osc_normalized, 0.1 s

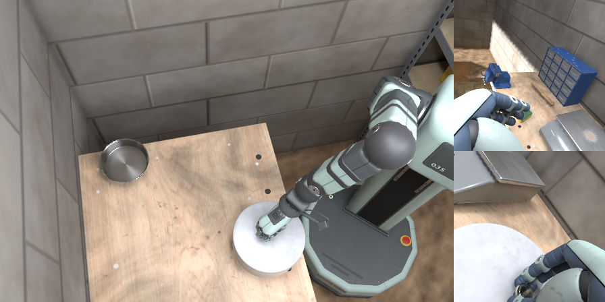R 450 -302 120, 8 5 -100, 88 -48 5, 9, tips 12 26 104, 17 48 105, 3 49 105, -11 43 102. L 408 65 495, 49 -73 -48, -77 -62 16, 81, tips 13 10 103, 18 -89 104, 3 -89 105, -11 -90 102. Camera 794 -263 1320, -37 -21 -91, -54 84 3

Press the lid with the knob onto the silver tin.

[0.000, -0.002, -0.017, 0.000, 0.000, 0.000, 1.00, 0.000, 0.000, 0.000, 0.000, 0.000, 0.000, 0.000, 0.000, 0.000, 0.000, 0.000, 0.000, 0.000, 0.000, 0.000, 0.000, 0.000, 0.000, -1.00, 0.000, 0.000, 0.000, 0.000, 0.000, 0.000, 0.000, 0.000, 0.000, 0.000, 0.000, 0.000]
